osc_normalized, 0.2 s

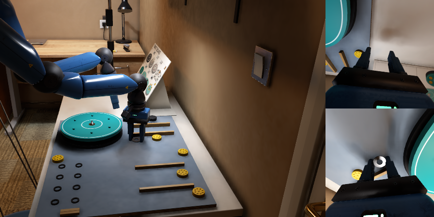R 584 -1 804, 0 0 -100, -93 37 0, 34. L 513 251 849, 20 0 -98, 0 100 0, 50. Base. Camera 474 -1076 1388, 18 90 -39, 98 -18 4

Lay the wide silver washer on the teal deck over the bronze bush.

[-0.002, -0.001, 0.025, 0.005, -0.008, -0.001, 0.48, 0.000, 0.000, 0.000, 0.000, 0.000, 0.000, -0.07, 0.000, 0.000, 0.000]
